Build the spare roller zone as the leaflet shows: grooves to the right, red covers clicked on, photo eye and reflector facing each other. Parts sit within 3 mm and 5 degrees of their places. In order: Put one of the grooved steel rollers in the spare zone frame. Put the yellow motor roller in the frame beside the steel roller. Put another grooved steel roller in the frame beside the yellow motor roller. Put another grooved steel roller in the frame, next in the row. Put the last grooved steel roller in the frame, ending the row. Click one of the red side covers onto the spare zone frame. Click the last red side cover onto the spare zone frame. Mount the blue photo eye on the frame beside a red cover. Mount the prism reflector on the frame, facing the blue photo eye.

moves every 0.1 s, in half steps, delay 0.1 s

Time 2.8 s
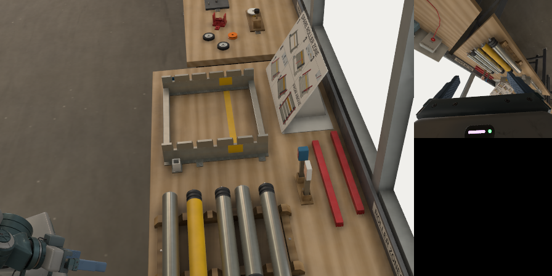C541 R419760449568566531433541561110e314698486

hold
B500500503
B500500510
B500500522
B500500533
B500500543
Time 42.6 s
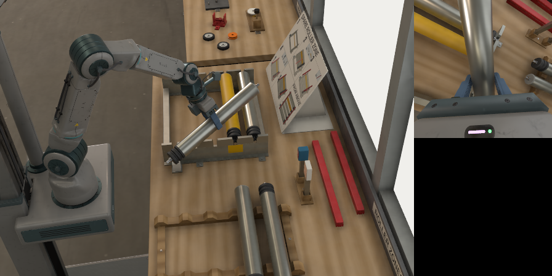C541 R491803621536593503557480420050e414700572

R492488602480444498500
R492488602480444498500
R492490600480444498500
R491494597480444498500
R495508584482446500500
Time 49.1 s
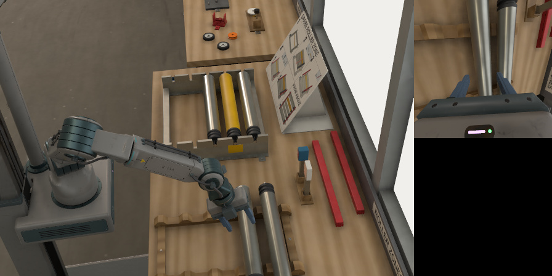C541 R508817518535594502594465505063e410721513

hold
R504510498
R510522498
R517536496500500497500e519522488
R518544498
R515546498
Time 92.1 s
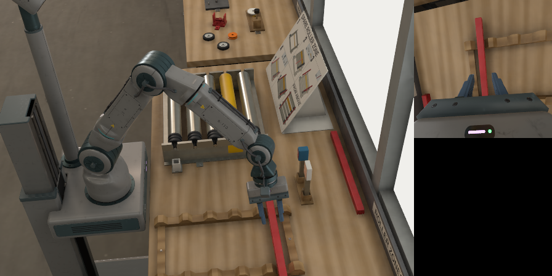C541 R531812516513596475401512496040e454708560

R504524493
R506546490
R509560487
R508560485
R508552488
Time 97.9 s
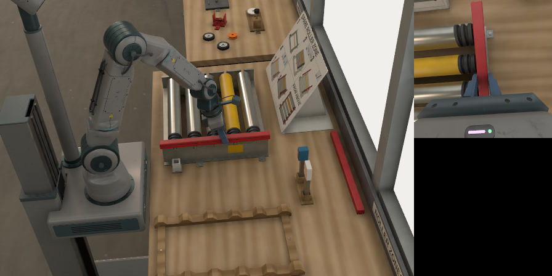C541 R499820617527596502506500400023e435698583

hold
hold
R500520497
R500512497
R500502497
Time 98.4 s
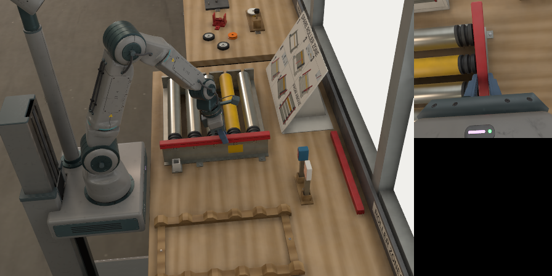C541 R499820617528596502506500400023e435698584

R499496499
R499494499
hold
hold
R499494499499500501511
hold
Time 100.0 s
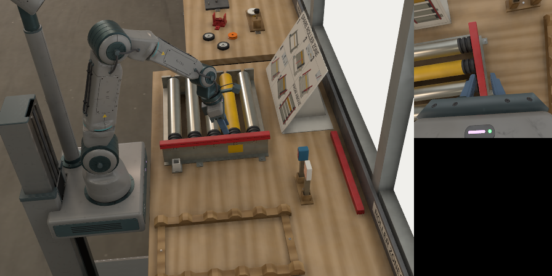C541 R503805615528596499494501400034e426695580

R616514466504558493500
R620516465504556493500
R620516465505556491500
R620516465505558488500
R620516468506556487500e581554521
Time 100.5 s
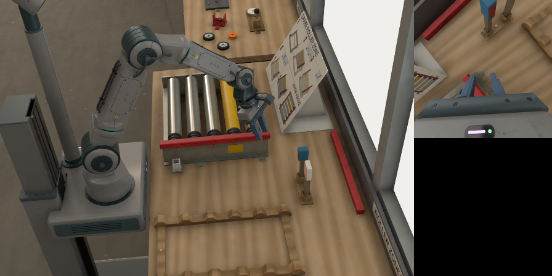C541 R531807606530595489449506414034e448704585

R620516468506556484500e578560518
R621514463506556481500
R621514466506554481500
R621514469506554481500
R621516466506554481500
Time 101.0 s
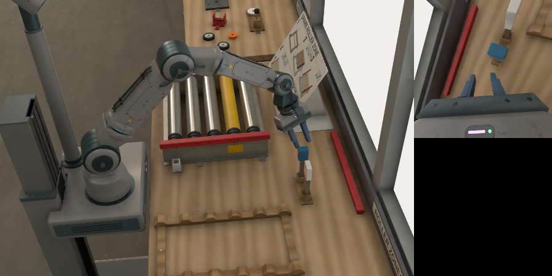C541 R566812596533591476412521458034e469721591

R610522467507548483500
R590534468505538486500
R562536475502524491500
R533530487
R512518492
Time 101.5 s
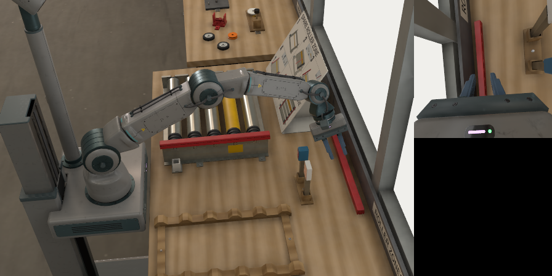C541 R592819587533589467406533496034e487750593

R505508494
hold
R501502499
hold
hold
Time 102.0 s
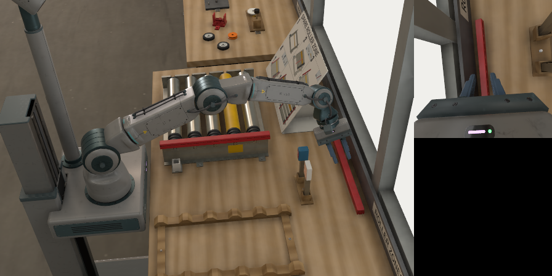C541 R594822586534588467406534496034e489753592

R504510498
R508522494501500499500
R512536489
R515542486
R518542486
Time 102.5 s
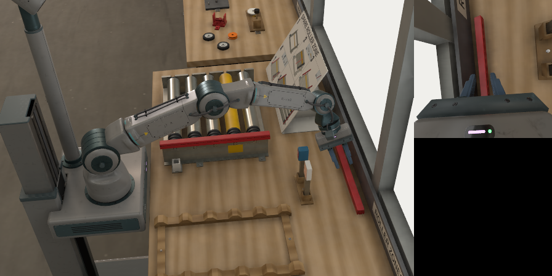C541 R596828584534588468406535496034e490756591

R516538488
R512530489
R506524490
R494514495499500504500
R483504498499500507500
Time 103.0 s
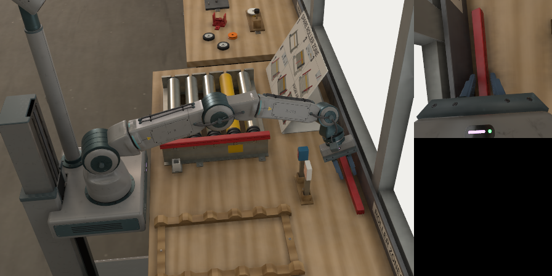C541 R599837581533589468406534496034e493767589

R473502500499500513500
R464504498500500518500
R463506496500500518500
R462506498500500518500
R469502499499500516500
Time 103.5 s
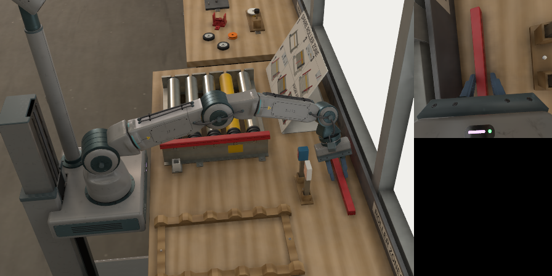C541 R591837581521592467402521496034e493765589

R477502498499500513500
R487502499499500507500
hold
hold
R500500500500500500466
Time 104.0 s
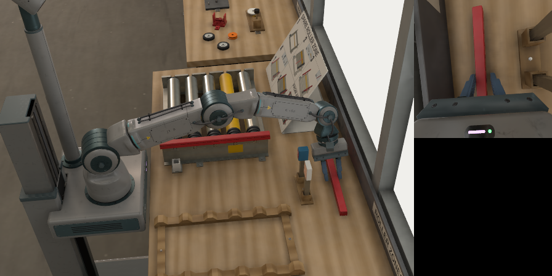C541 R587838581514593467401514496034e493764589

hold
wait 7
R501502499
hold
hold
R500488500
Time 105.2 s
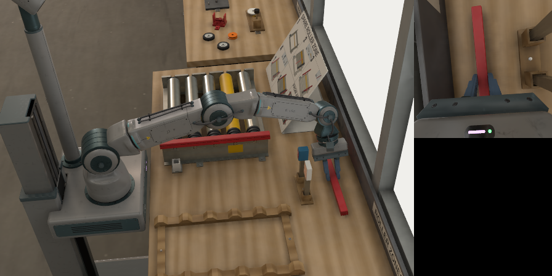C541 R587838580514593467401513496023e493765589

R501472499500500497500
R501440499500500494500
R501412501501500493500
R501390501501500490500
R503380500501500487500
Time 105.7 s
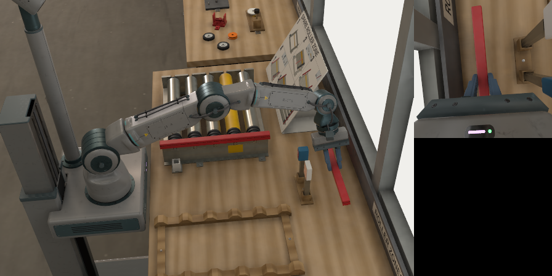C541 R587823581518593467402518496023e491757589

R503374500501500487500
R503374500502500489500e478448489
R503374500502500489500e481458488
R501374499501502487500e483468495
R498376509499502486500e482470502
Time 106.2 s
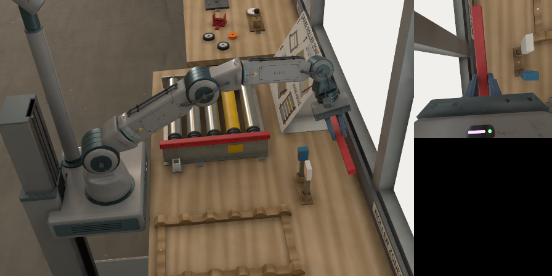C541 R588789580529590468404529496023e484741588

R490380520501498487500
R471398544500488492500
R454424569496478496500
R439464590495470503500
R432502597495466509500
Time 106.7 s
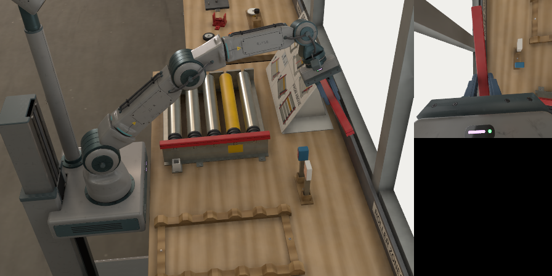C541 R581762592540587470408537485023e474727591

R431524599494466510500
R429534600494466510500
R429536600494468510500
R430536596495468512500
R431536599495468512500
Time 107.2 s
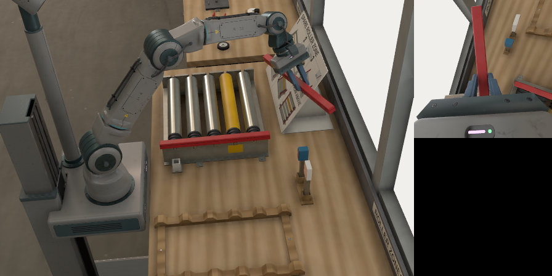C541 R562770620540589477415526454023e458714598

R431536599495468509500
R431536599495468509500
R431536599494468510500
R431536599495468509500
R431536599495468506500e487502523
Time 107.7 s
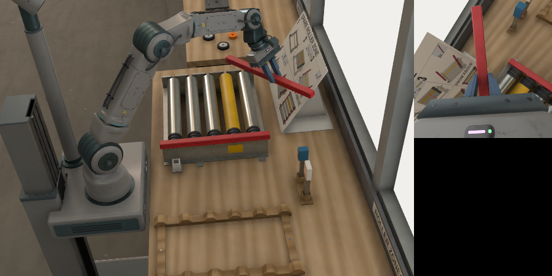C541 R545779645538591483430517431023e451711605

R429534598495468506500
R432536597496468504500
R432536600496468504500
R431536599495468503500
R432536597495466503500
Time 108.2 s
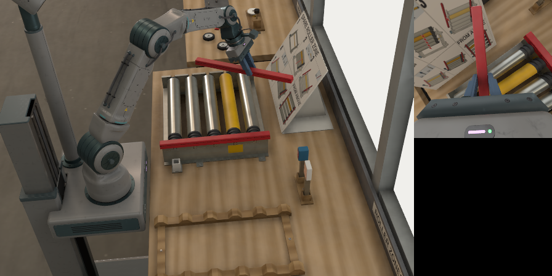C541 R526789672538592490453510412023e448713613

R432534597496466504500
R431534599496466504500
R431536599495466503500
R431536599495468503500
R433536596496468504500
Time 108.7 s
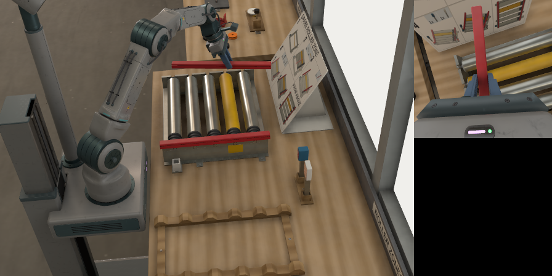C541 R505800702536593498486503401023e445720626

R444544581497472503500
R458552559499480501500
R478544531499490501500
R492528509
R499514501
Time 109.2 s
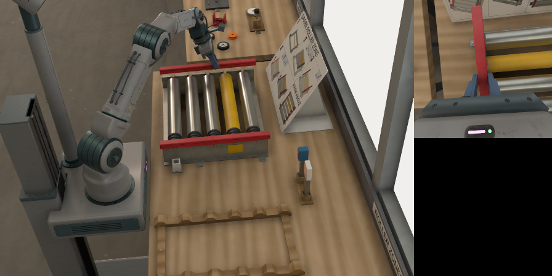C541 R494811719535594502505500400023e444731638

R500506500
R500502500
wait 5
R499498499
hold
hold
hold
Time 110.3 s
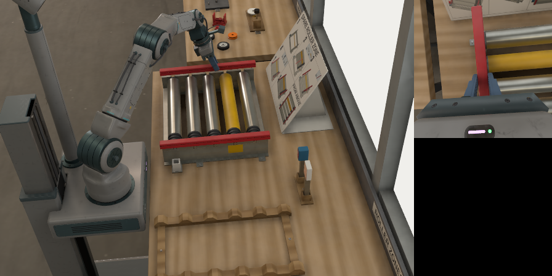C541 R494813719534594502505500400023e444731639

R499506499
R497514500503500500500
R499522501
R497524500
R499522501
R500516500e510508501
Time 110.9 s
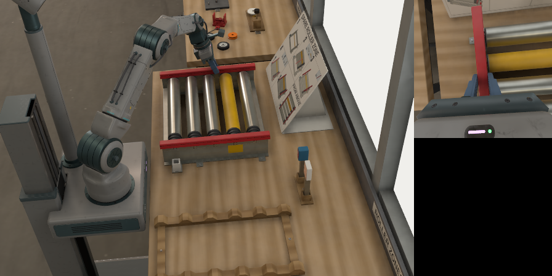C541 R493818719534594503504502400023e444732640

R501508499
hold
hold
R499510499
R499516499
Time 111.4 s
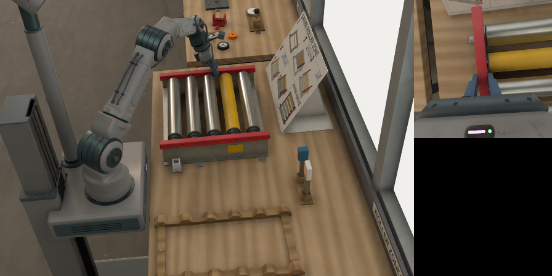C541 R493820719534594503505502400023e445733640

R500522500
R501528499
R501530499
R501528499
R499520499
R499510499
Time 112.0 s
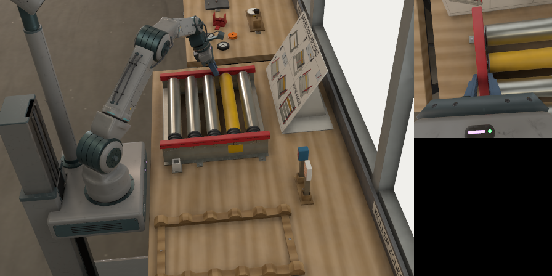C541 R493820719535594504505502400023e445733640

R499502499
R500494497
R500492497
hold
hold
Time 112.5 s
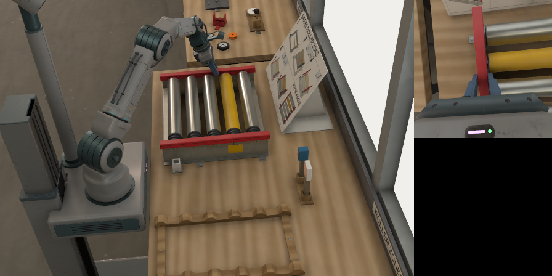C541 R493820719535594503505502400023e445733640

R499492499499500501511
hold
R499494499
hold
R499498499
R493484499
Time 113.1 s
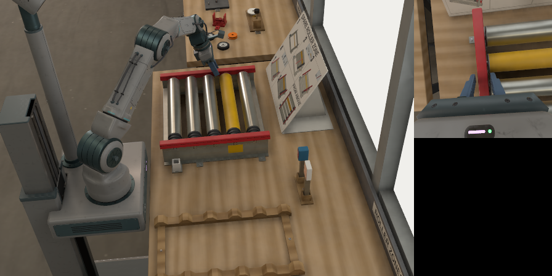C541 R493819719535594503505501400034e445733640

R487462496
R481440491
R491432465500500500510
R512440430
R534456405
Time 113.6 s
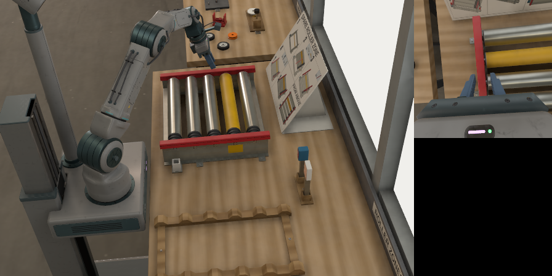C541 R490809718534594503505501400034e442725635

R546476394
R552486391
R553488392
R552488391
R552488391
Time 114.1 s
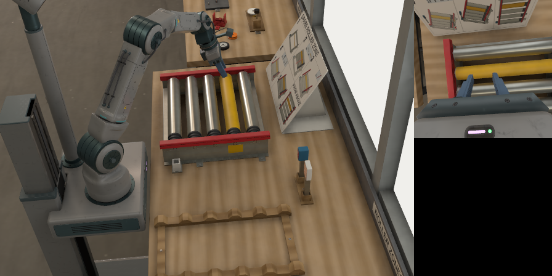C541 R503800688535594503505502400044e442711615

R553488392
R552488394e502478438
R552488394499500499500e502482440
R552488391
R550488392
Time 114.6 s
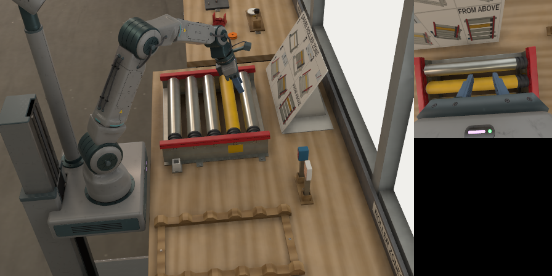C541 R517797658535594503505501400044e442704598

R552488394
R552490394
R553488392
R553488392
R552488394
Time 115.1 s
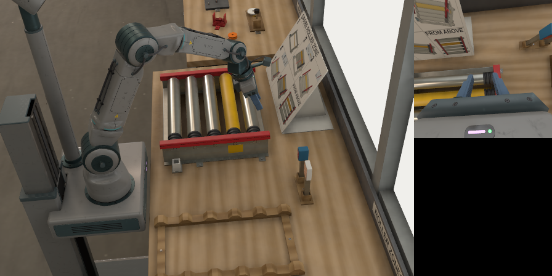C541 R531793628535593503505501400044e442701585

R552488394
R550490392
R550490392
R552488394
R551498404
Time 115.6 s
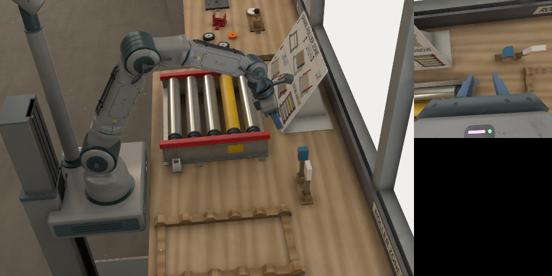C541 R544791601535594503505501400044e446702574

R547516424
R537526453499500499500
R521524479
R510518495
R504510498
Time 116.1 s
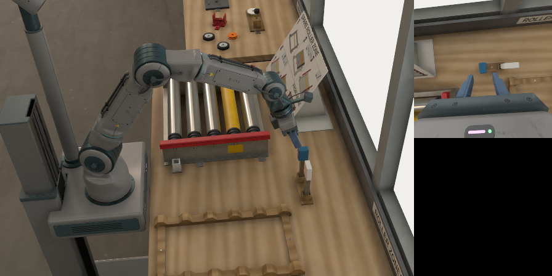C541 R556794581536593502505500400044e453707567

hold
R500500500
hold
hold
hold
R504510501
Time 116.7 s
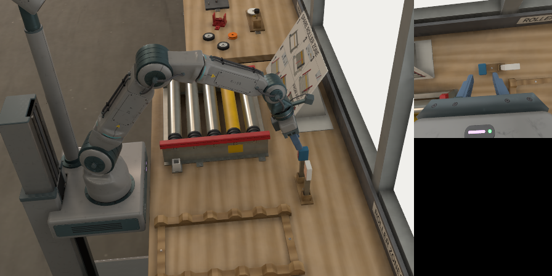C541 R556795581536593502505500400044e454707567

R509522502501498499500
R514536502
R516544501
R517544502
R516540503e527520494
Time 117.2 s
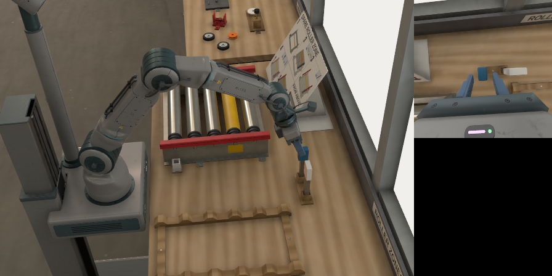C541 R559802581536593503506501400044e459710567

R513532501
R510524498
R504512501
hold
hold
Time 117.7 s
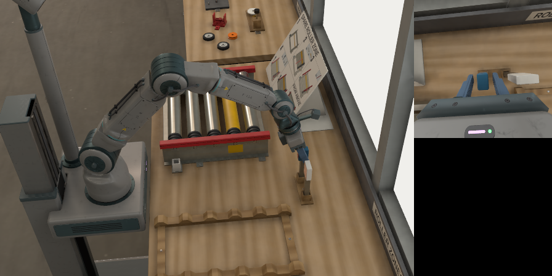C541 R562810581536593503506501400044e464714566

R499500499500500500460
R500500500500500500460
R500500500500500500468
hold
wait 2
R500486500
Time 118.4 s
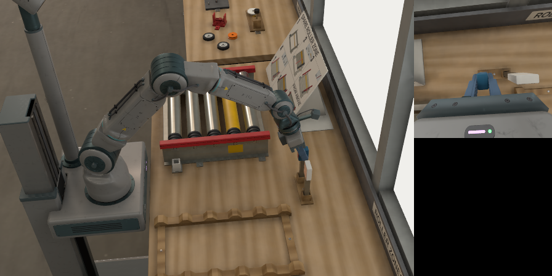C541 R562810581536593503506501400022e464714566

R500470500
R500442500
R496418504
R486400519500498500500
R470398540500494500500
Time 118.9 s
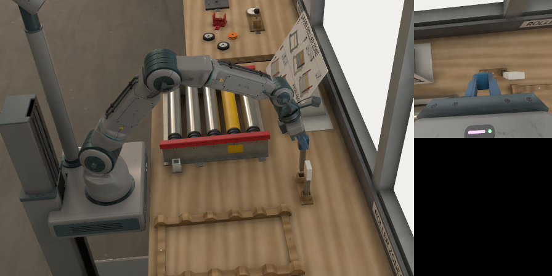C541 R561796582536593503506501400022e459711566

R450420565499482501500
R435450584497470503500
R426476595498466506500
R422490599498468506500
R422496599499468504500
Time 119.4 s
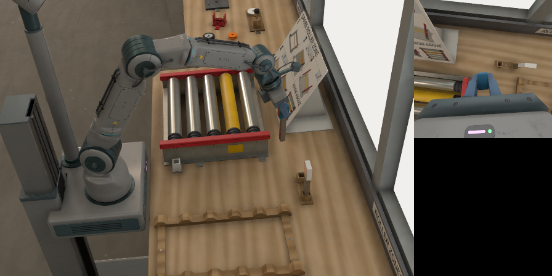C541 R545780603533594509528499404022e446702571

R422498599499470504500
R422498599499470504500
R422496599499470504500
R423496598499468504500
R423496598499468504500
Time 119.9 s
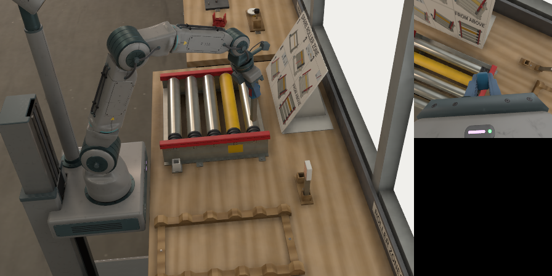C541 R524780631526595516555499416022e437698577

R422496599499470504500
R422496599497470503500
R423496598499470501500e502504518
R423496598501470501500
R423496598504470501500
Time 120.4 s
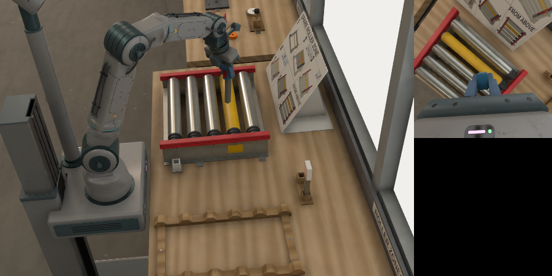C541 R505779656519596520575499433022e435698583

R422496599504468498500
R422494599504468498500
R422494599504470498500
R425496599504470498500
R424496601506470500500
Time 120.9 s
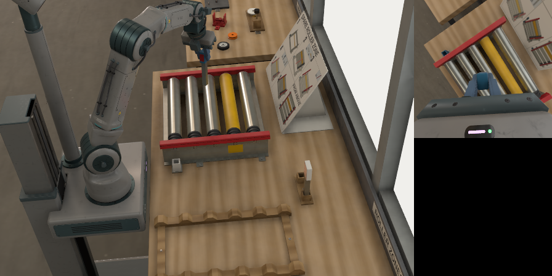C541 R482778686512595528592500460022e437700591

R423496598506470500500
R423496598504468498500
R422500599504468498500
R423508598504468498500
R430532588504470498500
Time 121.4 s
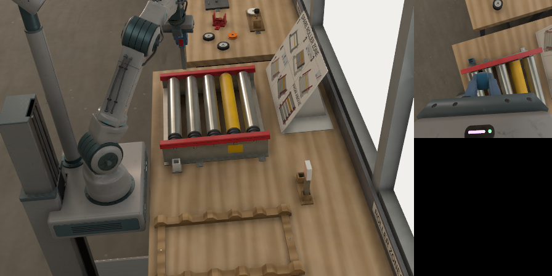C541 R463777711504594533599500486022e442707606

R439560574506474500500
R460578550503484500500
R479580527
R491558508
R497534500
